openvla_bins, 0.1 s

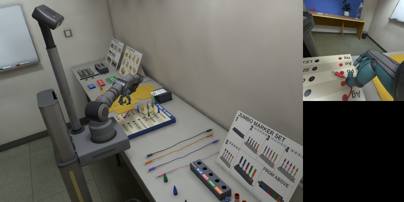R -189 33 1923, 6 99 -10, -95 8 30, 13, tips 14 21 91, 14 57 91, 5 37 63. Base. Camera 981, -14 -88 -45

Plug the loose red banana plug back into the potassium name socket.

129 133 130 128 128 129 41 128 128 128 128 128 128 128 128 128 128 128 128
